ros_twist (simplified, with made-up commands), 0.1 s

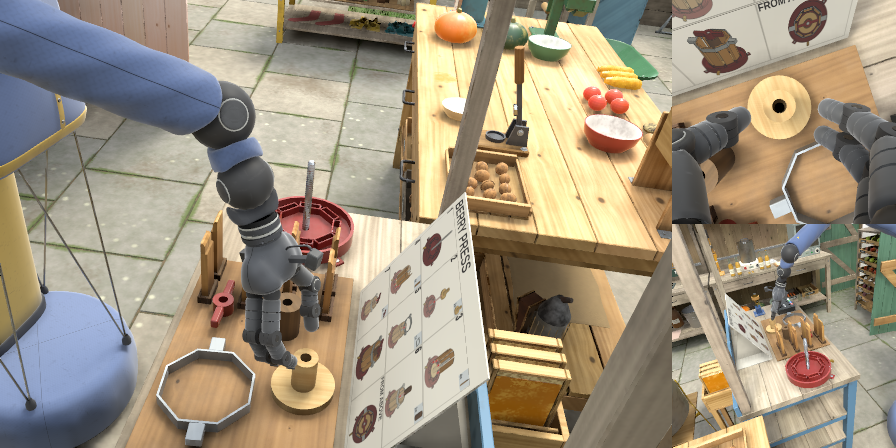R 922 -407 984, 37 -8 -93, -20 -98 0, 66, tips 0 -45 177, 15 43 178, -15 43 178. Base. Camera 1111 -1066 1689, -18 80 -58, 95 29 10

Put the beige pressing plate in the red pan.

twist: {linear: {x: 0.017, y: 0.033, z: -0.055}, angular: {x: 0.00, y: 0.00, z: 0.00}}
gripper: {position: 0.057}
thumb: {thumb_x: 0.000, thumb_y: 0.068, thumb_z: 0.000}
index: {index_x: 0.000, index_y: -0.070, index_z: 0.002}
middle: {middle_x: 0.000, middle_y: -0.070, middle_z: 0.002}
cmd_vel: {linear: {x: 0.000, y: 0.000}, angular: {z: 0.00}}
